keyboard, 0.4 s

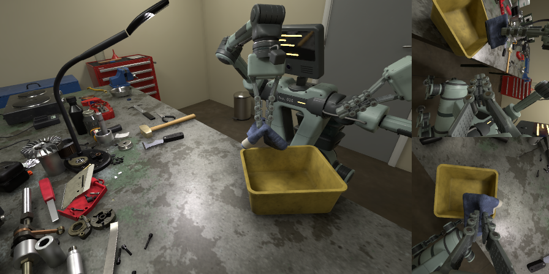R 129 239 482, -5 95 -30, -99 0 16, 7. L 346 239 509, -72 64 28, -60 -77 23, 0. Camera 1316, -4 49 87, 100 8 0

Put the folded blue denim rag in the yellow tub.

R> d36 f31 s51 k2 q7 x1 L> d1 s1
